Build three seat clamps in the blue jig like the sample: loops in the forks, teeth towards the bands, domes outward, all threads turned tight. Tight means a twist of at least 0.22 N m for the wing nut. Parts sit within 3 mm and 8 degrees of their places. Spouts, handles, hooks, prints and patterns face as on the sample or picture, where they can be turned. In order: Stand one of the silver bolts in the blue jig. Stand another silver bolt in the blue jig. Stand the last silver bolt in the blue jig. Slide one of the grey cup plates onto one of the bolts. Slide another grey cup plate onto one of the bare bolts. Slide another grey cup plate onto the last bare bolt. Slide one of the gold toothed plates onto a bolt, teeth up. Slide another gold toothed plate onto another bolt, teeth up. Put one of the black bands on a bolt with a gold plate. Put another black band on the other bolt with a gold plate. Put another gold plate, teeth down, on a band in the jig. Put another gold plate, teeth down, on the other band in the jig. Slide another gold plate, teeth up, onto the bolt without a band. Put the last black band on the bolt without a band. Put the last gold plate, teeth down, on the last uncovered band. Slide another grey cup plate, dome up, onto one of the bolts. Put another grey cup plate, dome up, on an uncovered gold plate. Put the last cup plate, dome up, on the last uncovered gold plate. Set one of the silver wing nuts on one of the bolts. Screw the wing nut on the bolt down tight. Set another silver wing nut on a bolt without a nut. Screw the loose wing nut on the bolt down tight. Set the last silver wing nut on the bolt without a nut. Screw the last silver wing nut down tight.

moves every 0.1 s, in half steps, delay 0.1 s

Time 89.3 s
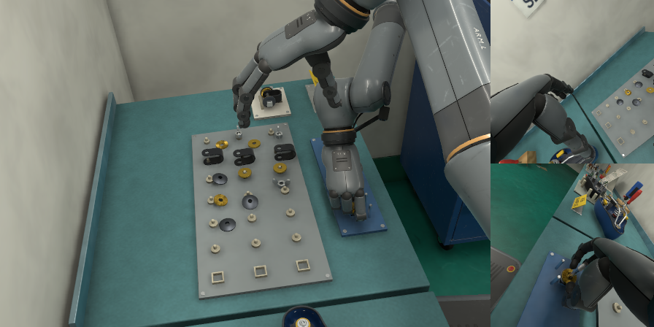C542 R534682416508600502493502400014t518524607i526567609m506544565r487541558e578609511 L505594386500600500600500499096t517513622i529394623m506393625r482393621e555584305

Rt500496500m500500506r500499506
Rm500500506r500499506
Rm500500505r500500504
Rm500500503
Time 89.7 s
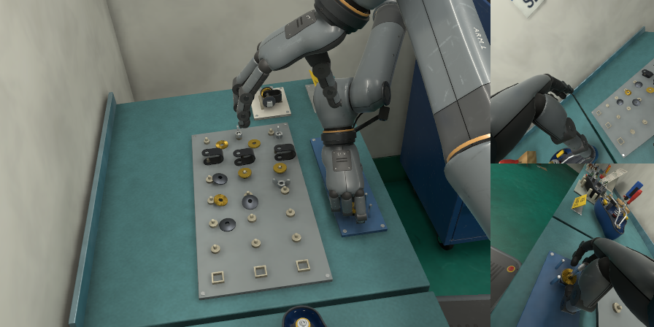C542 R534682416508600502493502400022t517520607i526573609m506543573r487540565e578609511 L505594386500600500600500499096t517513622i529394623m506393625r482393621e555584305

Rr500500502
hold
R500488500m500500501
R497470499
R476458499501502502500
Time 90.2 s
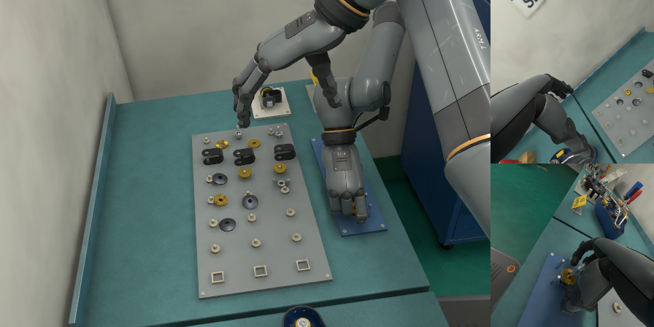C542 R535681416508600502493502400022t517520607i526573609m506544574r487540567e578609511 L505594386500600500600500499096t517513622i529394623m506393625r482393621e555584305

R441460499500504504500
R412474506500506507500
R395490514499508510500
R392502523500512512500
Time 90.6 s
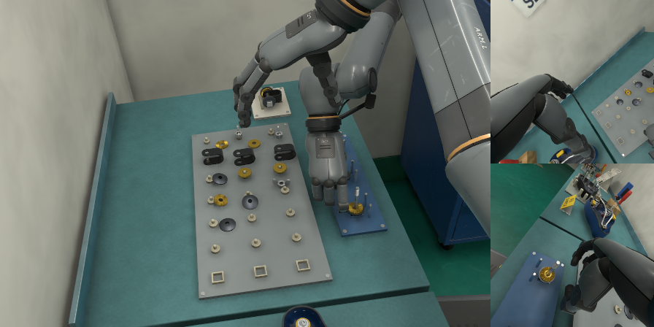C542 R521673417504600502489502401022t517520607i526573609m506544575r487540567e571606509 L506594386500600500600500499096t517513622i529394623m506393625r482393621e555584305

R391504526501514516500
R392504527499516517500
R391504526498516520500
R393508525498514520500
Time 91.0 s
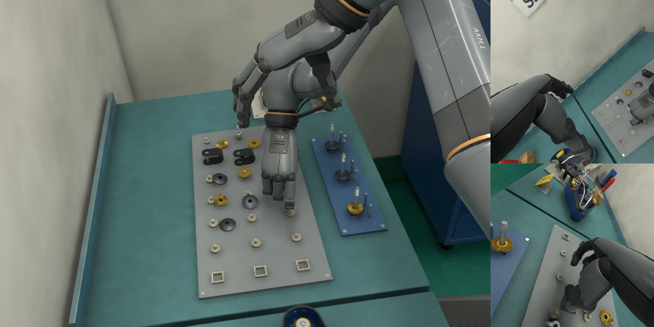C542 R497674423494600501479500402022t517520607i526573609m506544575r487540567e566606504 L506594386500600500600500499096t517513622i529394623m506393625r482393621e555584305

R391506526497514518500
R392506527498514515500
R396506525500512514500
R410504521499510513500
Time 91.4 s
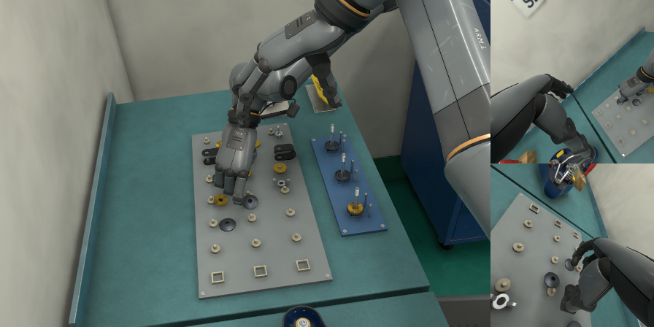C542 R473675428482598501469496405022t517520607i526573609m506544575r487540567e559606496 L505594386500600500600500499096t517513622i529394623m506393625r482393621e555584305

R434502515499506510500
R461502510
R483500503
hold
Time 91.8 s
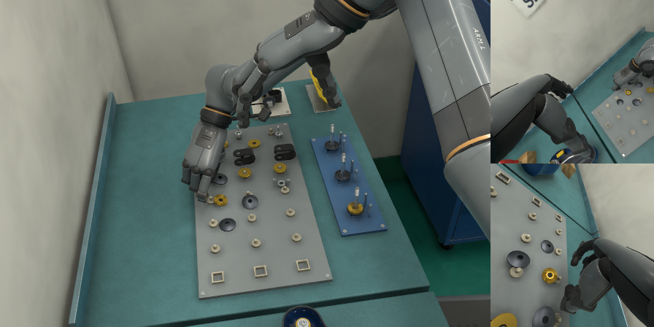C542 R460676431477597501466493406022t517520607i526573609m506544575r487540567e555605490 L505594386500600500600500499096t517513622i529394623m506393625r482393621e555584305

hold
R515508498
R530516495502500499500
R536524494502500496500
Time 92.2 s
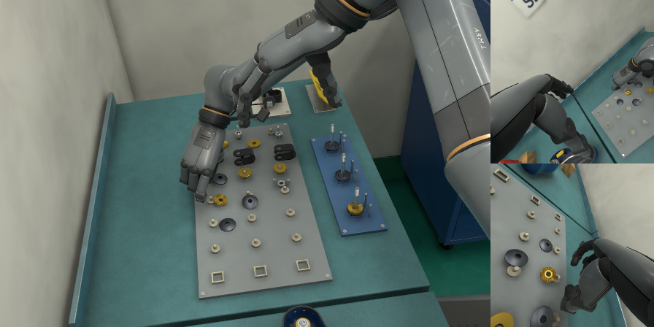C542 R462677430477597502466494406022t517520607i526573609m506544575r487540567e556606492 L505594386500600500600500499096t517513622i529394623m506393625r482393621e555584305

R532528491e511508510
R518530496
R503526501
hold
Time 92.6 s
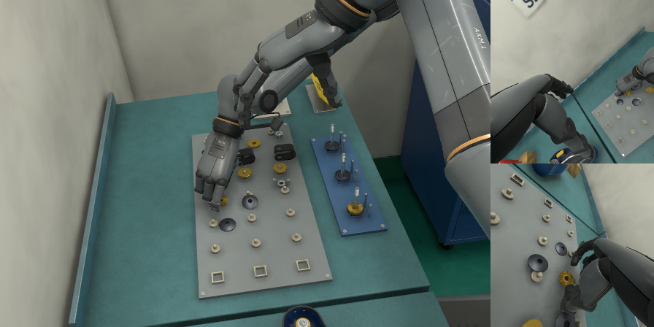C542 R467682429478598502466495406022t517520607i526573609m506544575r487540567e558608492 L506594386500600500600500499096t517513622i529394623m506393625r482393621e554584305

hold
R500500500
hold
Rt500503500i500497500
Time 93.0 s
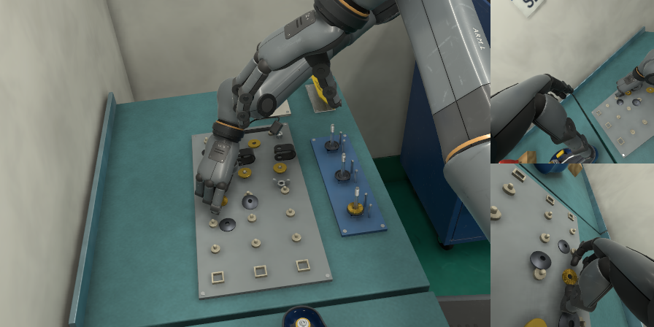C542 R467684430478598502466495406022t517520607i526573609m506544575r487540567e558608492 L505594386500600500600500499096t517513622i529394623m506393625r482393621e554584305

Rt500505500i500495500
Ri500495500
Ri500495500
Ri500495500
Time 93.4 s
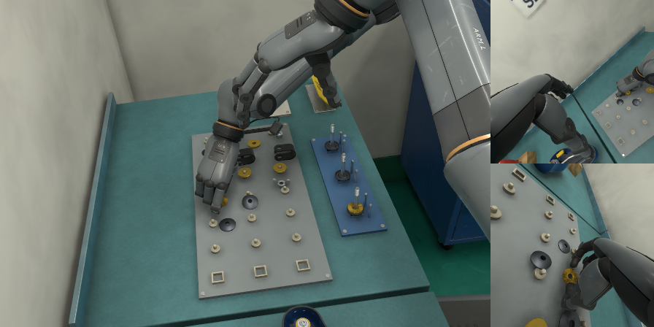C542 R467684430478598502466495406015t517524607i526568609m506544575r487540567e558608491 L505594386500600500600500499096t517513622i529394623m506393625r482393621e554584305

Rt500502500i500495500
Rt500503500i500497500
R500500500t500500499i500498499m500500499
Rt500502499i500497498m500500497r500500497
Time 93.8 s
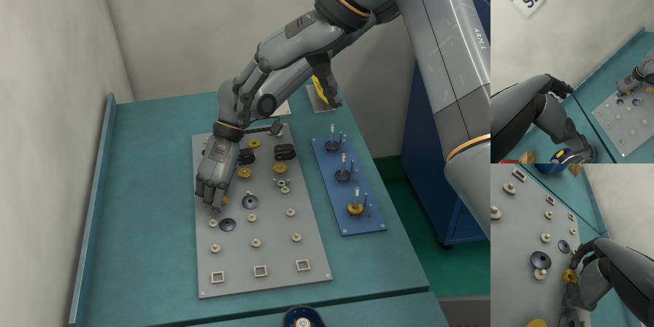C542 R467684429478598502466495406012t517525608i526564610m506544575r487540567e558608491 L506594386500600500600500499096t517513622i529394623m506393625r482393621e554584305

hold
Rt500504499i499495498m500500497r500500497
Rm500500497r500500497
Rm500500497r500500497
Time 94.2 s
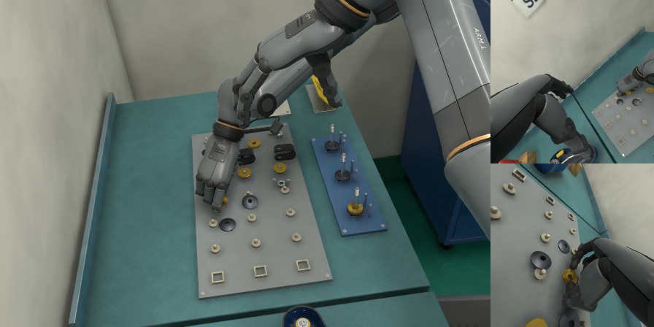C542 R467684430478598502466495406012t517526608i526565609m506544571r487540563e558608492 L506594386500600500600500499096t517513622i529394623m506393625r482393621e554584305

Rm500500497r500500497
hold
R500498500m500500497r500501498
R500484500
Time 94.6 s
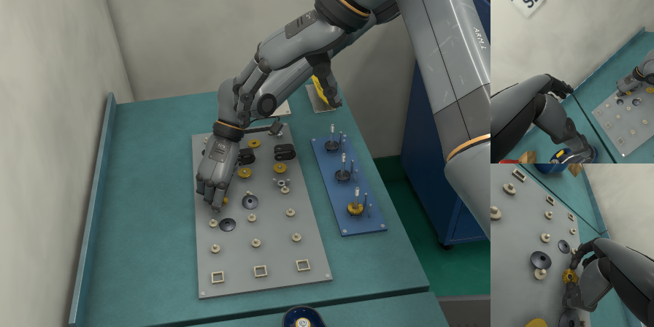C542 R467683430478598502466495406012t517526608i526565609m506544567r487540560e558608492 L506594386500600500600500499096t517513622i529394623m506393625r482393621e554584305

R504468500502500499500
R527460505501498497500t501503498m500501499r500501499
R556462510501494494500
R583468516500490493500
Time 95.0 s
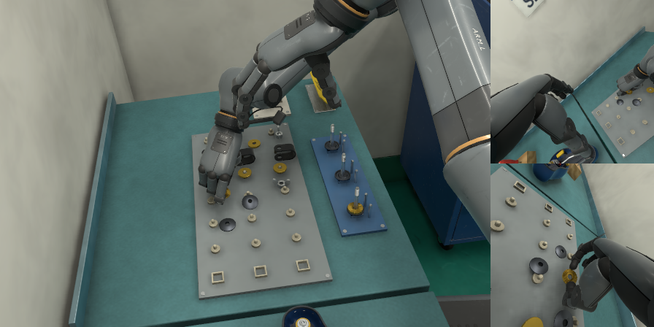C542 R473676430480598503468496405012t517526608i526565609m506545566r487542558e561606499 L505594386500600500600500499096t517513622i529394623m506393625r482393621e555584305

R600472520500486488500
R607476520500482486500
R607474520500482486500
R607474520499482487500
